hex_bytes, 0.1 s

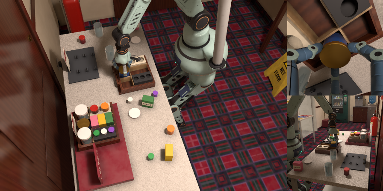R -117 1173 959, -1 100 0, -75 -1 -66, 54, tips 0 -34 146, 30 18 146, -31 18 146. Base. Camera 1260, 0 83 55, 100 0 0

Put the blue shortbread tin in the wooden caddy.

805804838800800800B99800800800800800800800800800800800800
